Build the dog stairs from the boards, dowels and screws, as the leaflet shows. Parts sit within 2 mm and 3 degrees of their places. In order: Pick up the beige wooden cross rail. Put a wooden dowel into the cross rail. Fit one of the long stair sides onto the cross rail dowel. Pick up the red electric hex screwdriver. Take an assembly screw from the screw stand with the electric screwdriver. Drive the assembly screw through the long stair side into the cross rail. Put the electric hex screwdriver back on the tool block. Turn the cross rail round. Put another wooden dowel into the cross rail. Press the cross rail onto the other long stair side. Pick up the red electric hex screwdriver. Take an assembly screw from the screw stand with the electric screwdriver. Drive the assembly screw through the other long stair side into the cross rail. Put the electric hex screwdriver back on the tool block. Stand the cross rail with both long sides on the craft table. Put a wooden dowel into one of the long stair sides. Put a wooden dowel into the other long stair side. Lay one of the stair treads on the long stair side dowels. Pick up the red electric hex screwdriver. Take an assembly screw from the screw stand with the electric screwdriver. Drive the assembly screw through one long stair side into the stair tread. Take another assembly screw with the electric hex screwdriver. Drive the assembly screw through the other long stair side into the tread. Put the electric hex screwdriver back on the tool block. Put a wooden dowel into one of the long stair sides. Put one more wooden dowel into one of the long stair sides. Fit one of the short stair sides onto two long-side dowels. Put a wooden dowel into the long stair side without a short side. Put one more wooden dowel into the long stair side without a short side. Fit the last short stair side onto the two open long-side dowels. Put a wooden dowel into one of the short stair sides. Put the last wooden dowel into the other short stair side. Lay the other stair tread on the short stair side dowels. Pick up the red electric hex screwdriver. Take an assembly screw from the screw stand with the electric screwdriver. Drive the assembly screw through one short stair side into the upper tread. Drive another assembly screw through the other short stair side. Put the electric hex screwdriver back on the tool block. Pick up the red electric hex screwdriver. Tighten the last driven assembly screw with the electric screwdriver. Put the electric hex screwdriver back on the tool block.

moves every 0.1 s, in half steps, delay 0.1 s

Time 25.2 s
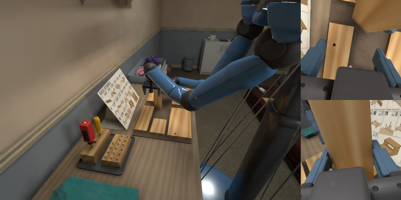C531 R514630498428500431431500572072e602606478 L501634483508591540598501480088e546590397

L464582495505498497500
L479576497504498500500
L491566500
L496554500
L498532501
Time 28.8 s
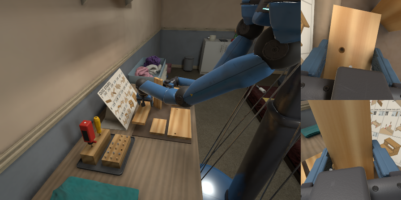C531 R514630498428500431431500572072e602606478 L491646484508589544598502478079e539583400

L472406534506508504500
L479406535507508505500
L485404534505510506500
L497402535505512506500
L507404534504516505500
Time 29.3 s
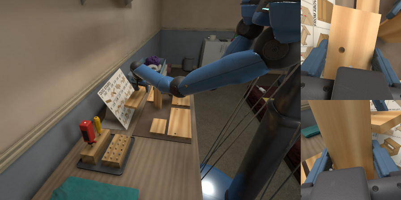C531 R514630498428500431431500572072e602606478 L485619494508587549595508470079e534573406

L525410533501520502500
L541416529498524501500
L561434522496528500500
L575452513492532497500
L581470503487534495500
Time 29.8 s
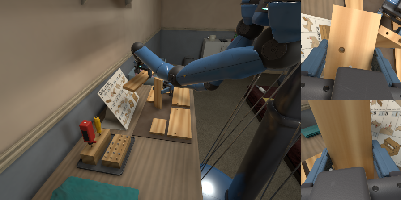C531 R514630498428500431431500572072e602606478 L494599501516587547587510453079e534566412

L579482498487532495500
L569494496489528496500
L555506494491524495500
L531520496495514498500
L513532498497506499500
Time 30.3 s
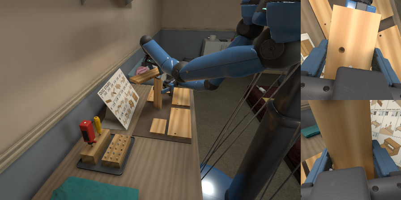C531 R514630498428500431431500572072e602606478 L515596500531590531570501429079e539564418

L502524499
hold
hold
hold
L500506500
L500514500
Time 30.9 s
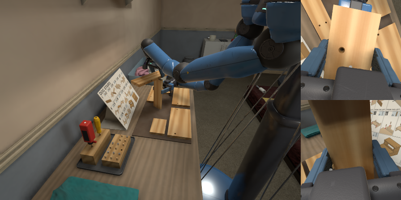C531 R514630498428500431431500572072e602606478 L515600500531590530569500428079e540564417

L500516500
L500514500
L500512500
L501510502
L499510503
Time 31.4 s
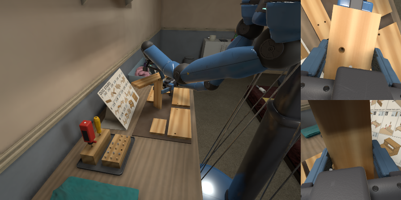C531 R514630498428500431431500572072e602606478 L516603500532590530569500428079e540565417

L499508503
hold
hold
L499516503
L499524503
L499528503
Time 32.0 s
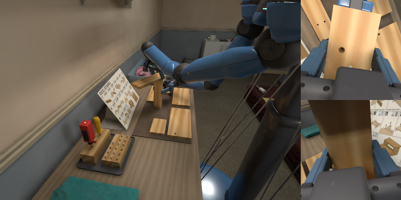C531 R514630498428500431431500572072e601606478 L516604500532590529569499428079e540565417

L499530503
L500516504
L500504504501500502514
L500502504
hold
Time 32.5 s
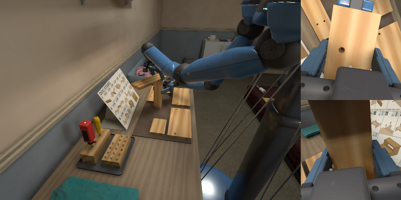C531 R514630498428500431431500572072e602606478 L516605500531590529569500428079e540566417

hold
hold
L499500503
L498496501
L500480500
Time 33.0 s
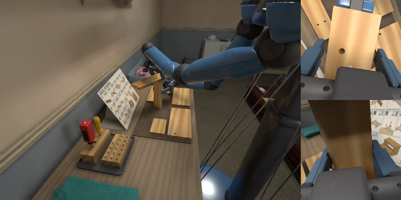C531 R514630498428500431431500572072e602606478 L516605500531590530569500428093e540566417

L500462500
L499454503
L499458503
L500476500
L500494500
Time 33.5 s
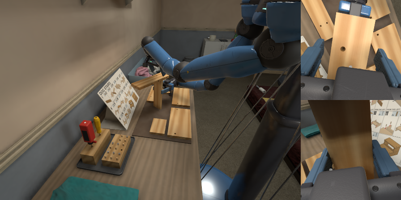C531 R514630498428500431431500572072e602606478 L516596500531590530569501428093e539563418

hold
hold
L480496492503496510486
L462490481507492519500
L449488467509490527500
L440486458508488531500
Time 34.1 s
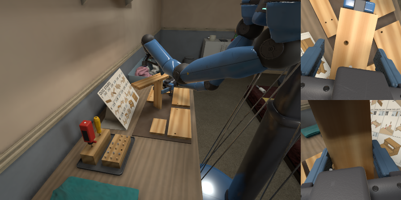C531 R514630498428500431431500572072e602606478 L510593497521592534571510431079e540569414

L438488450507484532500
L438492441502482532500
L440498431499480531500
L443502423499480531500
L445506413496478529500
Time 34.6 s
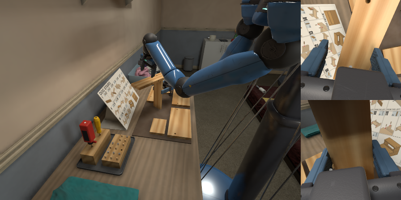C531 R514630498428500431431500572072e602606478 L494591481486591538575535443079e543582404

L446510406491476528500
L451516402488474526500
L455520397487474524500
L461526395484474521500
L465530395480474518500
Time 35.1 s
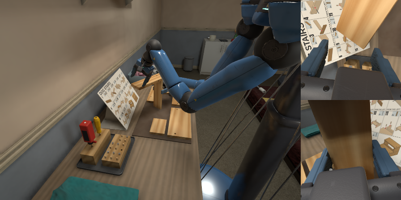C531 R514630498428500431431500572072e602606478 L482594457459587526575549456079e546592394

L470534395476476516500
L475538392475476512500
L479542392474476510500
L483546395471476509500
L488548397468478507500
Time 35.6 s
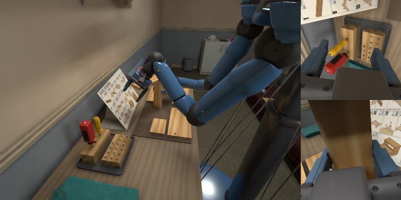C531 R514630498428500431431500572072e602606478 L474603427444583497578551463079e552600382

L493550401466480503500
L497554406467480500500
L500554411466482499500
L501544428472488498500
L503532450479492497500
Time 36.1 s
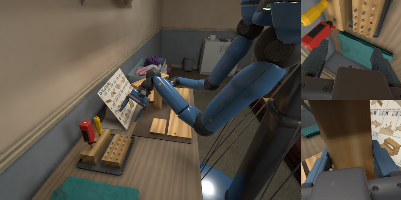C531 R514630498428500431431500572072e602606478 L472617400446575463583542464079e558605373

L503518474488494497500
hold
hold
hold
hold
L489504501509496505500
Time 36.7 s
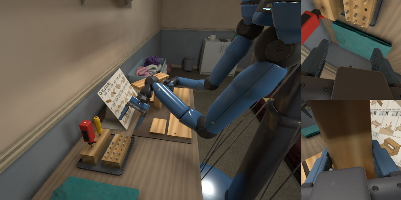C531 R514630498428500431431500572072e602606478 L473621393449572453586537464079e560606371

L479506499518490509500
L473508495523486511500
L469506495526484512500
L469506495528482513500
L471506496528482513500
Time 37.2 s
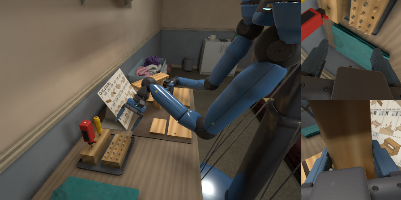C531 R514630498428500431431500572072e602606478 L468623392447575460585549479079e558606370

L473506495528482513500
L472506493528482513500
L473506491528480511500
L475506490529480510500
L478506491529482510500
